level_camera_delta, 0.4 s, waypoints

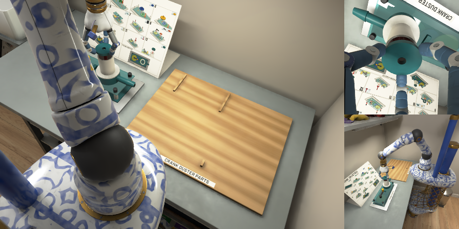R -194 589 731, 0 100 1, -84 -1 54, 51, tips 0 -33 146, 30 18 146, -29 17 147. Base. Camera 785, 6 79 61, 100 -7 0

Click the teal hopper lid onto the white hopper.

R502512500499501500485t500507498i490495497m510494497 B500500500
